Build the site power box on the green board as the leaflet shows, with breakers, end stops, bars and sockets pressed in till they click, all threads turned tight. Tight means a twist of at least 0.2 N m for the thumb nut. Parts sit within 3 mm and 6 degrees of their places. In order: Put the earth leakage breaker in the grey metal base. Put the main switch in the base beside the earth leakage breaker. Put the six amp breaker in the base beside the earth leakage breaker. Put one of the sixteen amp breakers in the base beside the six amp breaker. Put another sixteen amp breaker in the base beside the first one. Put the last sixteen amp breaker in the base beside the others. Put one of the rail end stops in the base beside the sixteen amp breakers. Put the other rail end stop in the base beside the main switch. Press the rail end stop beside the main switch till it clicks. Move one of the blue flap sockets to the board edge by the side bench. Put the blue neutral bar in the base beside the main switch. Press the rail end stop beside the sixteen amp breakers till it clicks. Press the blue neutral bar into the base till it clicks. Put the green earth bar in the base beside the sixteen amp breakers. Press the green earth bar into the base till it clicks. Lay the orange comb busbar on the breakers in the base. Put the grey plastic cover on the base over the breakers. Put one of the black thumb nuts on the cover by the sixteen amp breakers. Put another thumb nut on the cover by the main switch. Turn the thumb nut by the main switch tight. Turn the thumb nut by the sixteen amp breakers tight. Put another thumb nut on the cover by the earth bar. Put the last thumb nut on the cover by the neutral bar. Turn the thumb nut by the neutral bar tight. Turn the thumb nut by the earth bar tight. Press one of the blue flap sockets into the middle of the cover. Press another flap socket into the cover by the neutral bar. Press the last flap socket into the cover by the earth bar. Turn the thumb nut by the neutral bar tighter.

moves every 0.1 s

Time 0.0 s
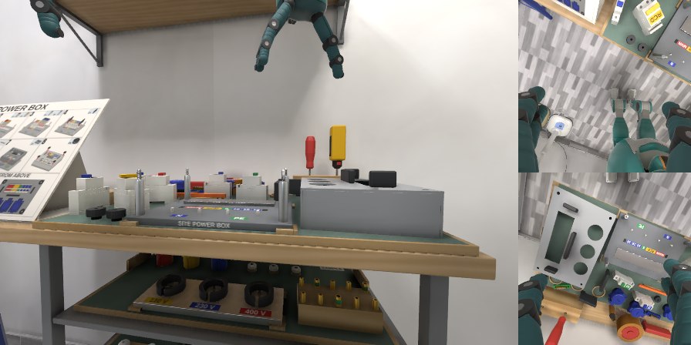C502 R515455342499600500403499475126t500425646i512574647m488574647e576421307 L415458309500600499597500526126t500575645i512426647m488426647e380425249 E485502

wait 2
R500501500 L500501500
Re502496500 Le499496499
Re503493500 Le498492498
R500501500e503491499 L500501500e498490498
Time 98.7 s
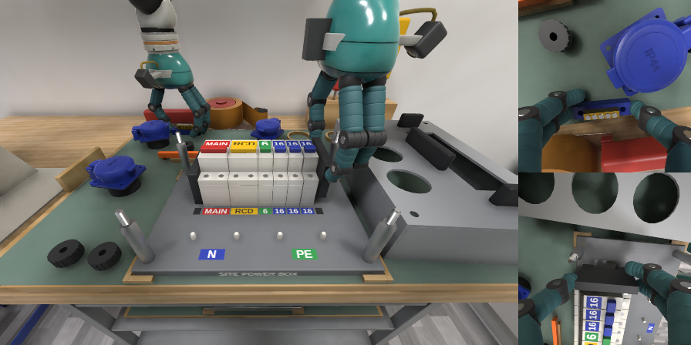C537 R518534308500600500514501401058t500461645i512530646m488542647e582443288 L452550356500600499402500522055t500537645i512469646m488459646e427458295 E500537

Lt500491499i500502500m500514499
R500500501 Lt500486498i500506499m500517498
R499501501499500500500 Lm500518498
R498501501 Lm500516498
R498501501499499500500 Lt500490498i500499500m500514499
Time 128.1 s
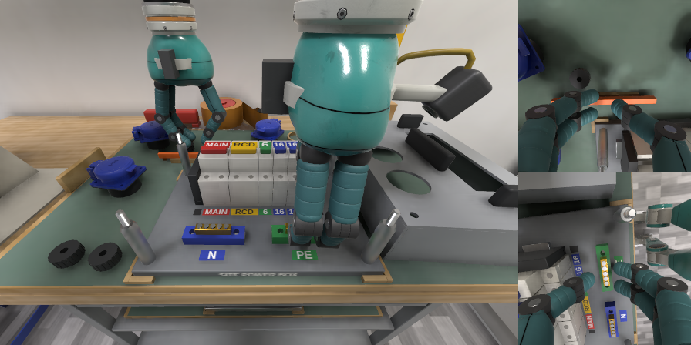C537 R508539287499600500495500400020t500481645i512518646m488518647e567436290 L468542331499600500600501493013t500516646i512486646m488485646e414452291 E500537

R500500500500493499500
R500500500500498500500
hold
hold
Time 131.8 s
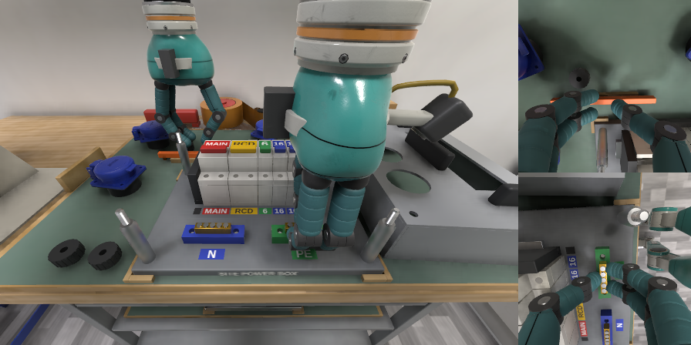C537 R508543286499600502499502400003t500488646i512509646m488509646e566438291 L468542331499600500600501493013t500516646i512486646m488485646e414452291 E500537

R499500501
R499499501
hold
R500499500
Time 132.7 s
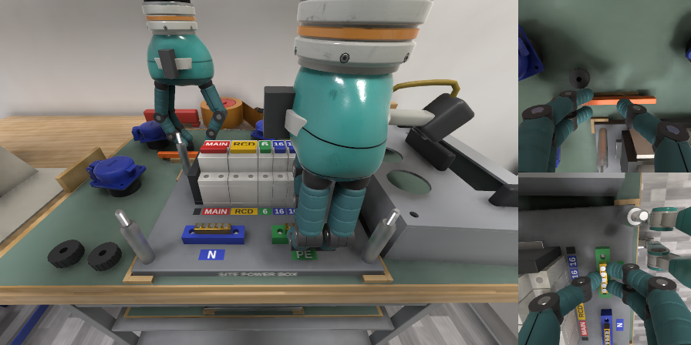C537 R508543286499600502499502400003t500489646i512509646m488509646e566438291 L468542331499600500600501493041t500530649i512472650m488472650e414452291 E500537

Lt500571485i500428487m500428487
Lt500559477i500437479m500437479
Lt500536479i500457479m500458479
Lt500515489
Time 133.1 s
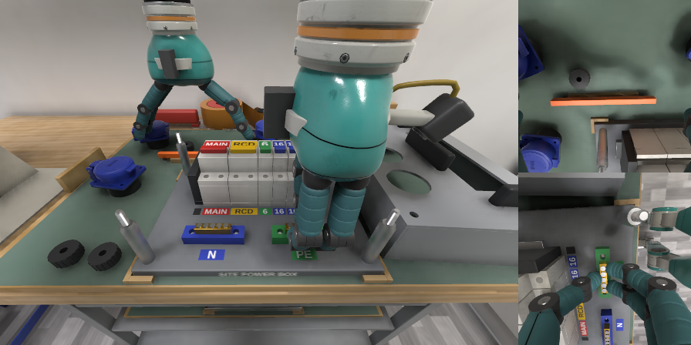C537 R508543286499600502499502400003t500489646i512509646m488509646e566438291 L468542331499600500600501493126t500593633i512402632m488402632e414452291 E500537

hold
Ri500490495 Lt500507494
Rt500511495i500491496m500490496 Lt500502498i500501500m500502501
R499501500t500505498i500496498m500496498 L499503499t500492507i500511506m500511507
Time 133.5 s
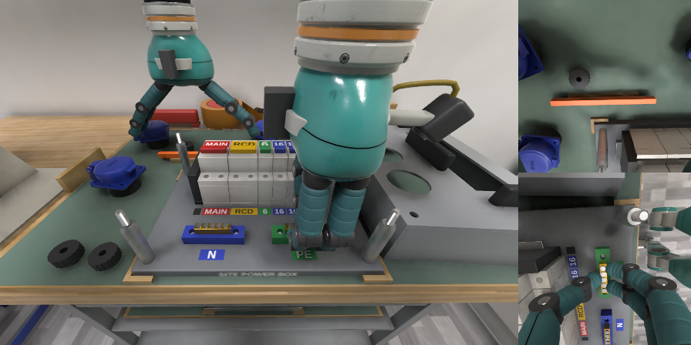C537 R508543286499600502499502400003t500488646i512509646m488509646e566438291 L468542331499600500600501493126t500601627i512399630m488400630e414452291 E500537

R499503500t500499500i500501500m500501500 L498506499t500488510i500513508m500513509
R499503501500500499500t500498500i500502500m500502500 L498510499t500488510i500513508m500513508
Rt500497500i500504501m500504501 L499513500t500497502i500501500m500501500
Rt500497500i500504501m500504501 L500512501t500497502i500502501m500503502
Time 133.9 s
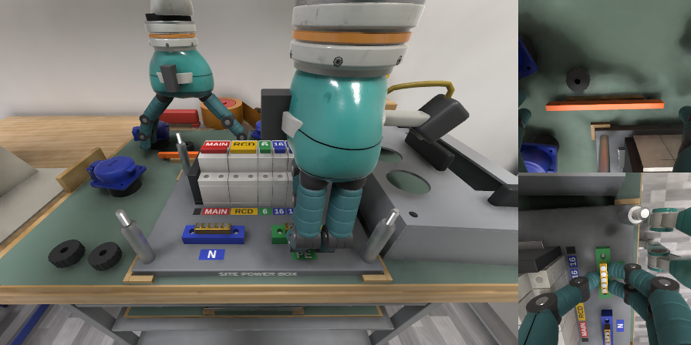C537 R508544286500600502499502400007t500486646i512511646m488510646e566439291 L467546330499600500600501493126t500590637i512411637m488412638e414454291 E500537

Rt500497500 L500509501500500499500t500493504i500505503m500505503
Ri500503501m500504501 L500505500t500495504i500504504m500506504
Ri500503500 Lt500495503i500504503m500506504
Rm500504501 Lt500496503i500504503m500504503
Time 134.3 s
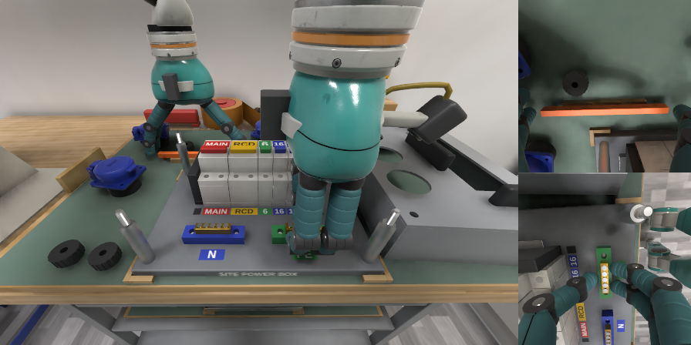C537 R508544287499600502499502400013t500483646i512514646m488514647e566439291 L467549330500600500600500493126t500584640i512414640m488417641e414456292 E500537

Rm500503500 Lt500499501i500502501m500501500
Lt500496502i500504502m500502501
Ri500499500m500500499 Lt500496502i500505503m500505503
Rm500499500 Lt500495503i500511506m500509505
Rt500501500i500499500 Lm500503502
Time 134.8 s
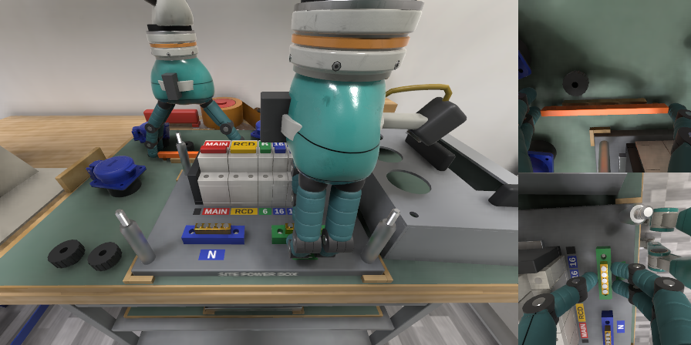C537 R508544287499600502499502400014t500483646i512515646m488515646e565439291 L467549330500600500600500493126t500580643i512420643m488421644e414456292 E500537

Ri500501500 Li500504503
Ri500501500 L500501500t500502498i500503501m500498499
Lt500499500i500504501m500503501
Lt500495502i500508502m500505502
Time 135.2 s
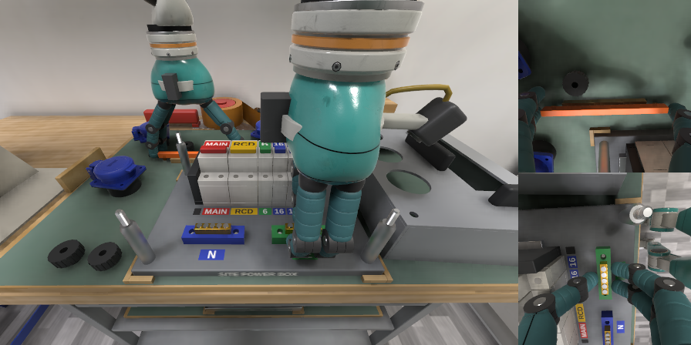C537 R508544286499600502499502400013t500484646i512515646m488515647e565439291 L467549330500600500600500493126t500580642i512427647m488421644e413456292 E500537

Lt500490505i500508503m500509504
Li500508502
Lt500491504i500506501m500509504
Li500504500m500511504
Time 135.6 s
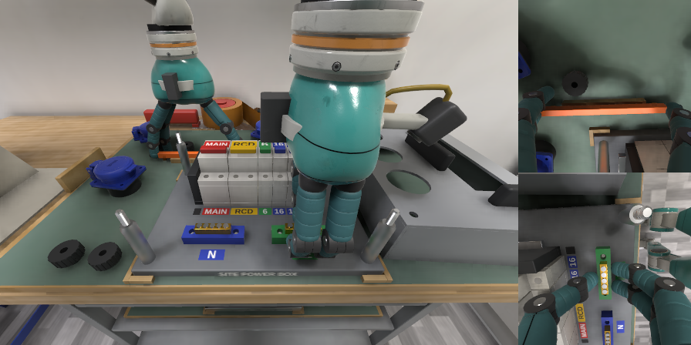C537 R508544286499600502499502400014t500484646i512515646m488515647e565439291 L467549330501600500600499493126t500578644i512436649m488422644e413456292 E500537

L500502500t500491504i500503500m500512505
Lt500491503
hold
Lt500492503i500499500m500510504
Lt500495502i500498499m500509503
R500500500 Lt500497501i500496499m500508503
Lt500498501i500496499m500507503
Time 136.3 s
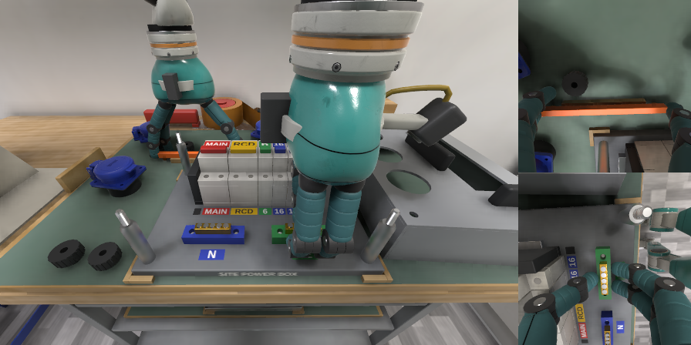C537 R508544286499600502499502400014t500484646i512515646m488515647e565439291 L467549330500600500600499493126t500578644i512437648m488422644e414456292 E500537

R500499500 Li500496499
Lm500506503
L500501500
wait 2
R500494500i500499500 L500496500t500496502m500507503
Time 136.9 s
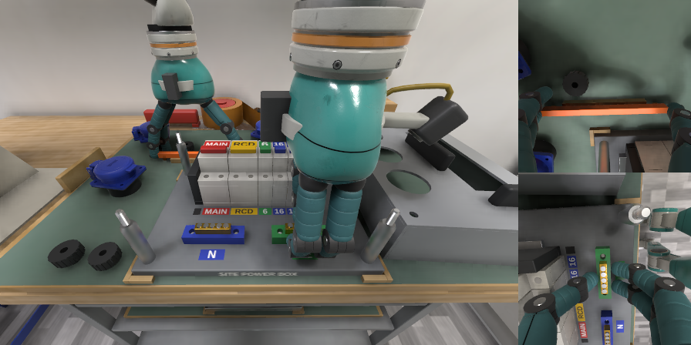C537 R508544286499600502499502400014t500484646i512515646m488515647e565439291 L467549330500600500600500493126t500579644i512434648m488422645e414456292 E500537

R501486501500501500500t500496500i500503500m500503500 L501488500t500492503i500503501m500510504
R503474502500503500500 L504475499t500490504i500505501m500511504
R507466504500507500500m500503500e516477487 L508465496
R516467509500517500500e524476484 L520463489t500489504i500505500m500513504
